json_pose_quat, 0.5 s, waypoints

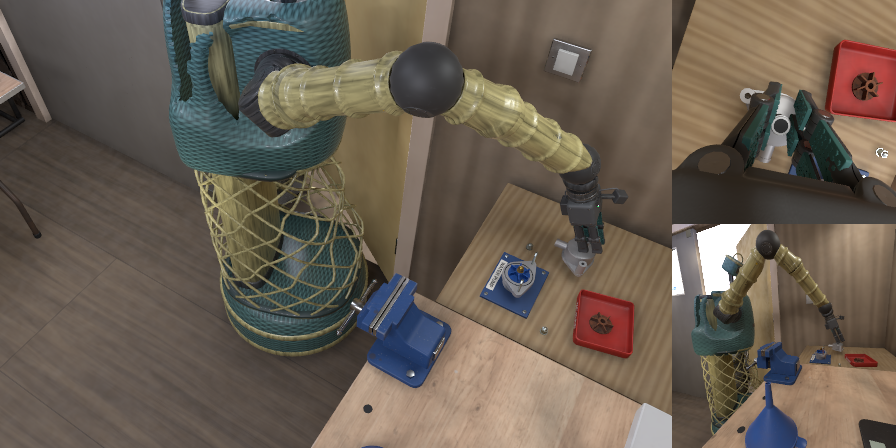R 839 -289 98, 39 -9 -91, -23 -97 0, 18. Base. Camera 468 -1265 1199, -15 62 -77, 97 23 0
{"arm": {"position": [0.839, -0.289, 0.098], "rotation": [0.022, 0.972, -0.115, 0.205], "gripper": 0.018}, "base": [0.000, 0.000, 0.000]}

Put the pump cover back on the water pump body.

{"arm": {"position": [0.814, -0.306, 0.196], "gripper": 0.000}}
